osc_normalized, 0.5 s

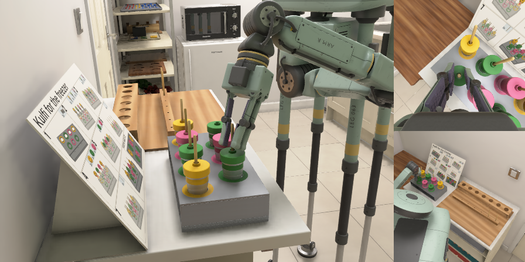R 743 191 1006, 49 10 -87, 21 -98 0, 22. Base. Camera 1230 656 1296, -60 -71 -37, -75 66 -4

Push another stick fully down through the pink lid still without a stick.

[-0.002, -0.005, 0.253, 0.001, -0.002, -0.038, 0.63, 0.000, 0.000, 0.000]
